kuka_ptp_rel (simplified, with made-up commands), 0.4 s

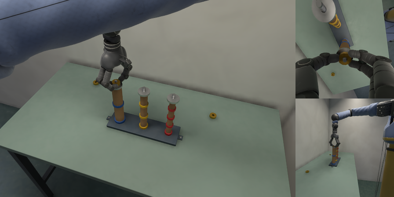R joints 66 117 -90 125 -66 -3 3, 256 -737 250, 0 0 -100, -7 100 0, 21, tips 0 -25 158, 15 17 159, -15 20 160. Torso joints 829. Base. Camera -330 -358 859, 51 -49 -71, -68 -74 2

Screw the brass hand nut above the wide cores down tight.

PTP_REL {A1 2.27, A2 0.31, A3 -1.26, A4 -0.10, A5 -0.80, A6 -0.07, A7 35.86}
GRIP(6.4)
